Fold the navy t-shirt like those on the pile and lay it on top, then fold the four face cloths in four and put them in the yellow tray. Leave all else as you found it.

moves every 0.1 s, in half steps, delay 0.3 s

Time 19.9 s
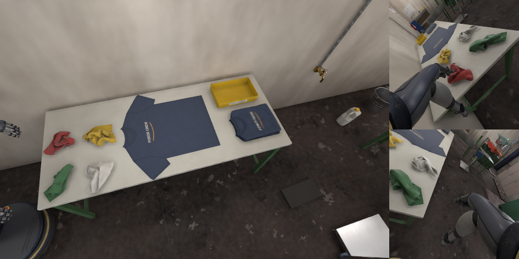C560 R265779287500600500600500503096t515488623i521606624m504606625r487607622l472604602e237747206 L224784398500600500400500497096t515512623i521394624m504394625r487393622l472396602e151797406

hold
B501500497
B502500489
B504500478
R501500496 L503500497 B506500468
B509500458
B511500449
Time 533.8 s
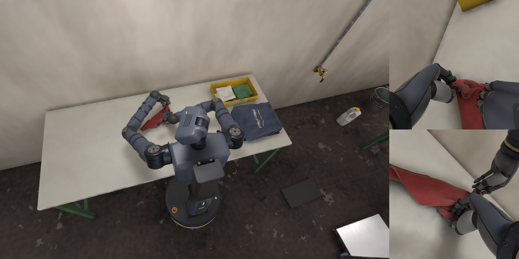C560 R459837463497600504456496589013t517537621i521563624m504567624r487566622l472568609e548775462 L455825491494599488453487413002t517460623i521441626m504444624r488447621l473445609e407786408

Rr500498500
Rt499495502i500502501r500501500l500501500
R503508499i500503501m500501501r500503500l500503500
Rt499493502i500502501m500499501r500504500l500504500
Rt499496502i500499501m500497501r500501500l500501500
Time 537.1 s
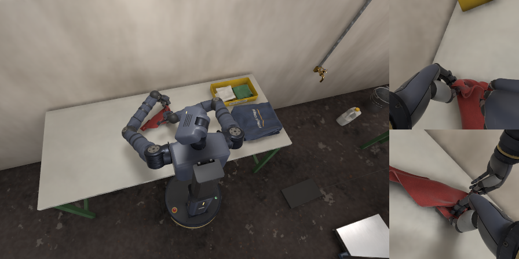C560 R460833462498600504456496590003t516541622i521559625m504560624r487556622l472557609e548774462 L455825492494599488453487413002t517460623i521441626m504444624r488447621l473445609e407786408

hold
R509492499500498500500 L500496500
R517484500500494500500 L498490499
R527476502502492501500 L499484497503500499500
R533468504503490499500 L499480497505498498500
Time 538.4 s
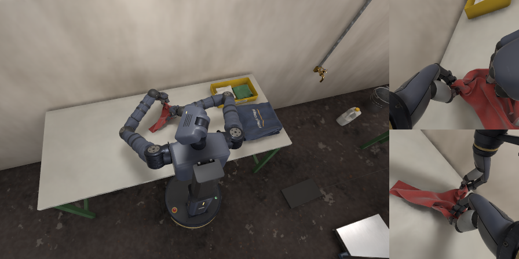C560 R474818464497600504443495582003t517541622i521559625m504560624r487556622l472557609e566763467 L454815491497600494455493411002t517459623i521441626m504444624r488447621l473445609e403784407

R529450524500492500500 L501456492503496499500
R529452524500492500500e541466494 L500454489503496499500
R527452525500492500500e541464494 L500452489503496499500
R527450525500490500500 L501452492503496499500
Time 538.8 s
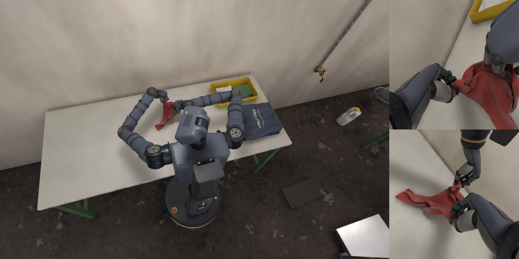C560 R481807469497600504438495578003t517541622i521559625m504560624r487556622l472557609e577757466 L453806490498600496458496409002t517459623i521441626m504444624r488447621l473445609e401781406

R524450526500490500500 L501452492503496499500
R522448526500492500500 L499450491503494499500
R519448522500494500500 L500450489503494499500
R517448522500494500500 L500450489503494499500
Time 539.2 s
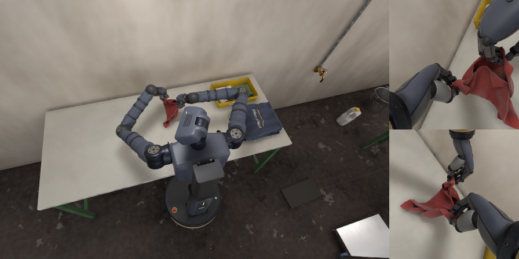C560 R487796474497600504432495573003t517541622i521559625m504560624r487556622l472557609e586750465 L453796488499600499461498408002t517459623i522441626m504444624r488447621l473445609e400777407

R517448523500494500500 L500448489503494499500
R516446525500494500500 L502446490503494499500
R514444525500494500500 L502444490503494499500
R512444524500496500500e511474493 L500446489503496499500
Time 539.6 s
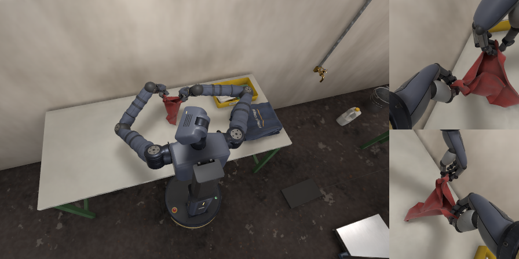C560 R492785480497600503428495570003t517541622i521559625m504559624r487556622l472557609e592745463 L453785486500600501465501406002t516459623i522441626m504444624r488447621l473445609e399773408

R510450523500496500500e507472494 L500448489503496499500
R507454520502496501500e501482496 L500452489503496499500
R505464515502496501500e501490498 L501464492501496498500
R504476512 L501474496500496500500
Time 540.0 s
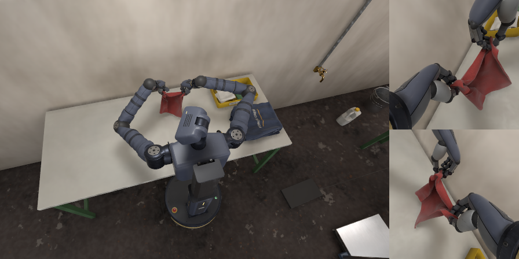C560 R495773485496600503425495567003t517541622i521559625m504559624r487556622l472557609e594740462 L454773484501600503469503405001t516459622i522441626m504444624r488447621l473445609e399768409

R502488507500498500500 L501486498
R500496500
hold
hold
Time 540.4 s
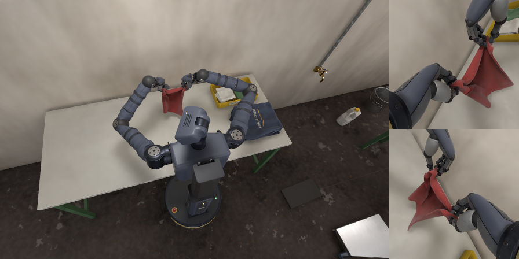C560 R496765489496600504424494564003t518541622i521559625m504559624r487556622l472557609e595737461 L454765482501600504472505404001t516459622i522441626m504444624r488447621l473445609e399763411

R500500500
hold
hold
hold
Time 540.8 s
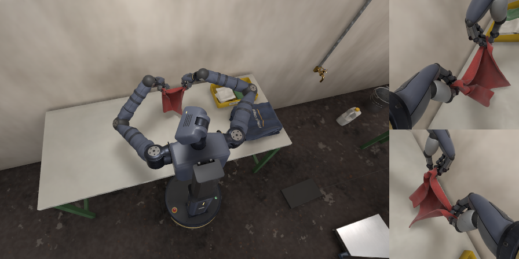C560 R496764489496600504423494564003t518541622i521559625m504559624r487556622l472557609e595737461 L454764482501600504472504404001t516459622i522441626m504444624r488447621l473445609e399763411

hold
hold
hold
hold
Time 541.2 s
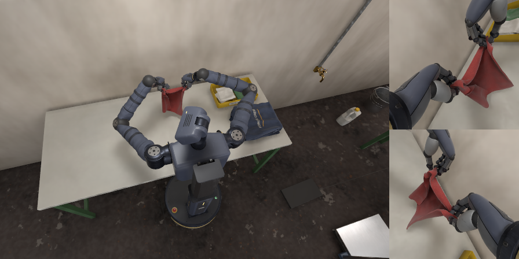C560 R496765489496600504423494564003t518541622i521559625m504559624r487556622l472557609e595737461 L454764482501600504472504404001t516459622i522441626m504444624r488447621l473445609e399763411

hold
hold
hold
hold
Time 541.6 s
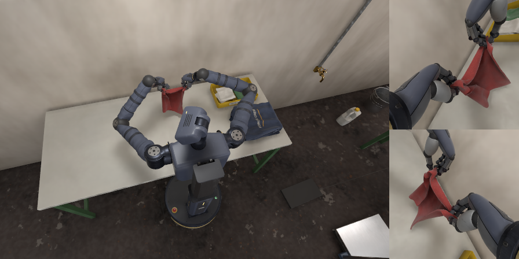C560 R496765489496600504423494564003t518541622i521559625m504559624r487556622l472557609e595737461 L454764482501600504472504404001t516459622i522441626m504444624r488447621l473445609e399763411

hold
hold
hold
hold
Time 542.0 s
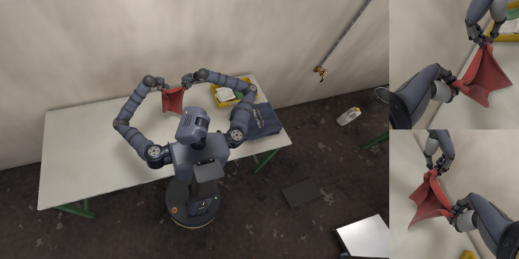C560 R496765489496600504423494564003t518541622i521559625m504559624r487556622l472557609e595737461 L454764482501600504472504404001t516459622i522441626m504444624r488447621l473445609e399763411

hold
hold
hold
hold
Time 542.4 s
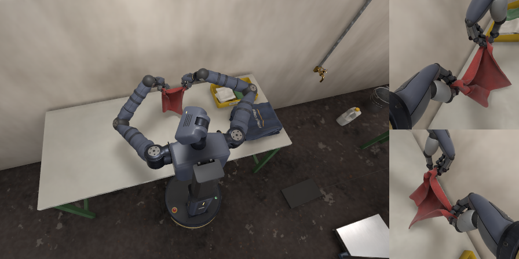C560 R496765489496600504423494564003t518541622i521559625m504559624r487556622l472557609e595737461 L454764482501600504472504404001t516459622i522441626m504444624r488447621l473445609e399763411

hold
hold
hold
hold
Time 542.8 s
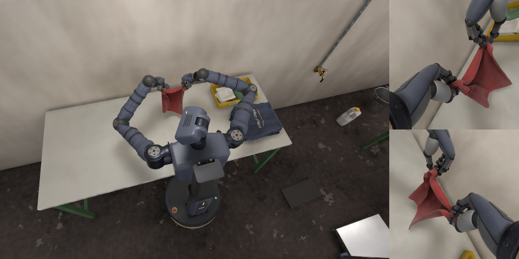C560 R496765489496600504423494564003t518541622i521559625m504559624r487556622l472557609e595737461 L454764482501600504472504404001t516459622i522441626m504444624r488447621l473445609e399763411

hold
hold
hold
hold
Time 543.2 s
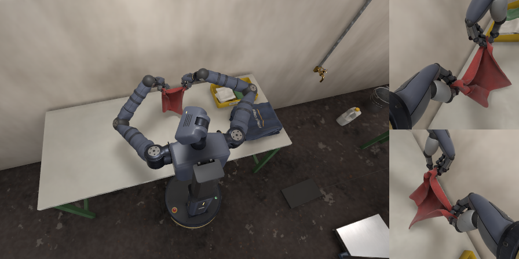C560 R496765489496600504423494564003t518541622i521559625m504559624r487556622l472557609e595737461 L454764482501600504472504404001t516459622i522441626m504444624r488447621l473445609e399763411

hold
hold
hold
R501500496500496500500 L500500496500504500500
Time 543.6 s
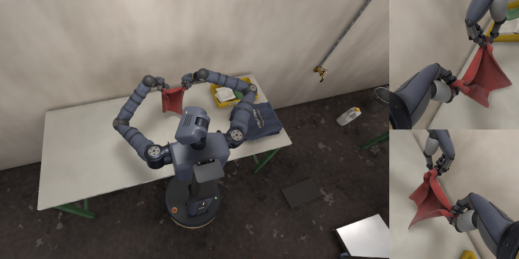C560 R496765489496600504423494564003t518541622i521559625m504559624r487556622l472557609e595737461 L454764482501600504472504404001t516459622i522441626m504444624r488447621l473445609e399763411

R503500493500490500500 L502500490500508500500
R507502488498484499500 L505502482500512500500
R509502482499480497500 L506502479500516500500
R510502480501476498500 L507502475500520500500
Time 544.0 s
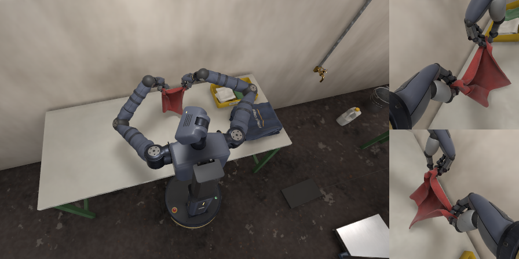C560 R496765488496600504422494562003t518541622i521559625m504559624r487556622l472557609e595737461 L454765481501600504470504405001t516459622i522440626m504444624r488447621l473445609e399763411

R509502478500474500500 L508502473499522502500
R509502478500474500500 L508502473499522502500e488500487
R510504478499474497500 L508502473498522499500
R510502478499472497500 L506502472498522499500
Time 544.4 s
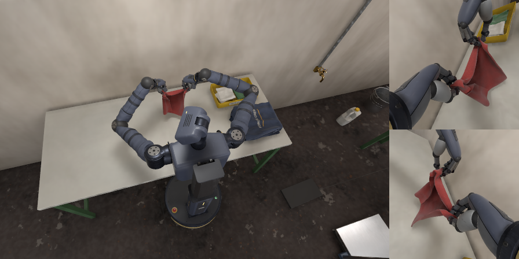C560 R498765485496600503413495549003t518541622i521559625m504559624r487556622l472557609e597739460 L455765477501600504458504409002t516459622i522440626m504444624r488447621l473445609e397764409

R508502479499472497500 L506504472497522501500
R508504479498474499500 L508504473499522502500
R510504478500474500500 L508504473500522500500
R511502476501472498500 L508502473498522499500
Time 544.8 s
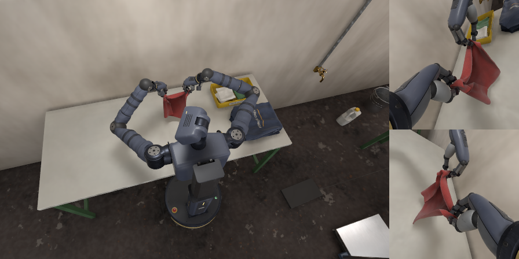C560 R500766480497600502405497530003t518541622i521559625m504559624r487556622l472557609e600741460 L457766471501600503444503417001t516459622i522440626m504444624r488447621l473445609e395765406

R509502478499472497500e503500499 L508502473497522501500
R509502478498474499500 L506502472497522501500
R510502478498474499500 L506504472498522499500
R510504478499472497500 L508504473500522500500
